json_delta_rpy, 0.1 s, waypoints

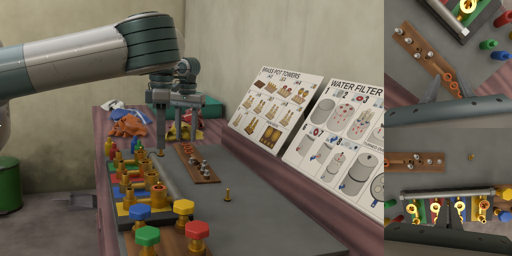R 552 -85 974, 1 0 -100, -21 -98 0, 7. L 703 169 916, 0 -1 -100, -78 63 -1, 49. Base. Camera 344 -1045 1277, 29 92 -25, 96 -29 4

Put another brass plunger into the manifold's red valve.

{"right": {"position": {"x": -31.4, "y": 51.4, "z": -20.0}, "rotation": {"roll": 0.3, "pitch": 0.2, "yaw": 0.1}, "grip": 0.00}, "left": {"position": {"x": 28.5, "y": 59.3, "z": -25.0}, "rotation": {"roll": 0.6, "pitch": 0.1, "yaw": -1.0}}, "base": {"forward": 0.4, "left": -0.2, "turn_left": 0.0}}
